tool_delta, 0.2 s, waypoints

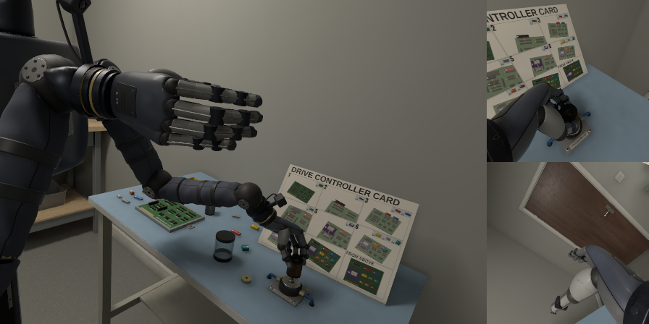R -11 35 378, 91 -2 42, 42 2 -91, 96, tips 15 -12 123, 21 106 124, 4 106 125, -13 107 122, -28 104 102. L 211 474 702, 30 85 -44, -83 0 -56, 31, tips 16 -24 124, 21 -69 125, 4 -70 125, -12 -64 122, -28 -65 110. Camera 567, 4 29 96, 99 -14 0

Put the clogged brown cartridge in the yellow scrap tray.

R500500500500500500500 L510499452502500497485t501472491i500519495m501514496r500501500l500501500
